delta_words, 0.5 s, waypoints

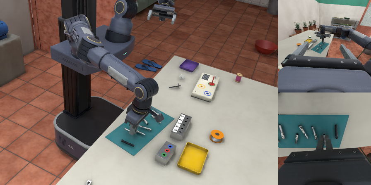R 53 801 851, -12 99 8, -53 0 -85, 7. L 160 527 1376, -19 7 -98, -98 -2 19, 110. Camera 839, 6 58 81, 100 -10 0

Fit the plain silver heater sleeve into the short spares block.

R right 52 up 61 near 33 tipnear 14 ccw 5 tipright 31 close 7 L left 1 tipaway 0
